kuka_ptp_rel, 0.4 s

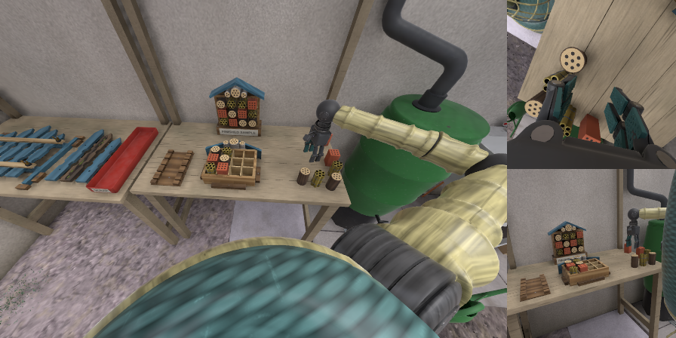R joints 156 96 21 119 -96 -90 -48, 530 -555 152, 1 1 -100, 97 -25 0, 61. Torso joints 711. Head -26 49. Camera 120 -36 736, 58 -28 -76, -44 -90 0

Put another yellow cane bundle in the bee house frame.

PTP_REL {A1 -7.05, A2 12.19, A3 14.89, A4 -2.42, A5 -6.09, A6 -9.92, A7 -14.26}
